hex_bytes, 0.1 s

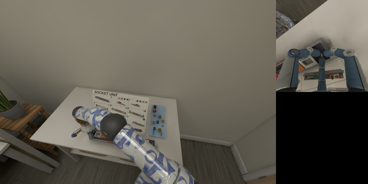R -331 765 375, 0 100 0, -34 0 94, 12, tips 0 -14 133, 12 7 133, -12 7 133. Base. Camera 812, 0 69 73, 100 0 0

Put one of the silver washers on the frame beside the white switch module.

800800800800800800FFF8007F380082680D80D7DA80D80D800800800
